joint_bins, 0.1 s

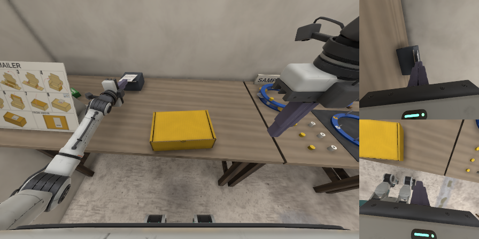R joints 118 62 -90 125 115 -102 66, 330 -248 997, 0 -1 -100, -1 -100 1, 0. L joints 32 25 -18 76 8 -21 113, 765 316 875, 99 -3 -16, 16 0 99, 0. Torso joints 286. Base. Head 0 49. Camera 148 0 1252, 66 0 -75, 0 -100 0

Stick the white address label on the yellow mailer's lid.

128 128 128 128 128 128 128 0 127 131 128 136 129 122 130 0 128 128 128 128 128 128
